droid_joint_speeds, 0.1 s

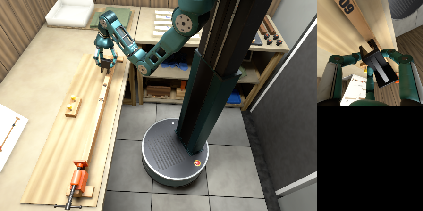R joints 57 25 110 0 -107 -144, 355 -321 133, 25 30 -92, -8 95 29, 43, tips 0 -26 150, 34 19 153, -21 12 149. Torso joints 670. Base. Camera 469 527 843, -29 -53 -79, -90 43 5

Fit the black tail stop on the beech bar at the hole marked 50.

[0.04, -0.04, 0.01, 0.03, 0.04, -0.04, 0.81, 0.000, 0.000, 0.000, 0.000, 0.000, 0.000, 0.000, 0.000, 0.000, 0.000, 0.000, 0.000, 0.00]
